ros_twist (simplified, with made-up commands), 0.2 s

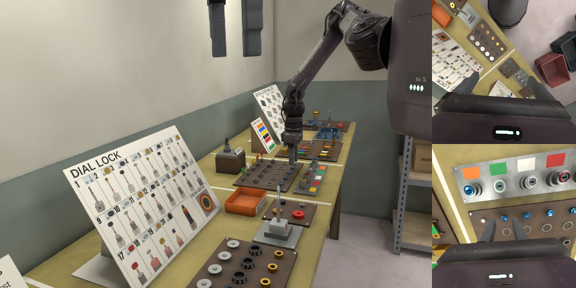R 29 -653 41, 0 0 -100, 72 70 0, 36. L 513 -6 476, 0 0 -100, 0 100 0, 110. Base. Camera 674 413 471, -28 -92 -27, -95 31 -6

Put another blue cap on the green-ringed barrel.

right_twist: {linear: {x: 0.012, y: -0.002, z: -0.025}, angular: {x: 0.01, y: 0.00, z: 0.18}}
right_gripper: {position: 0.036}
left_twist: {linear: {x: 0.001, y: -0.002, z: 0.000}, angular: {x: 0.00, y: 0.00, z: 0.00}}
left_gripper: {position: 0.110}
cmd_vel: {linear: {x: 0.000, y: 0.000}, angular: {z: 0.00}}
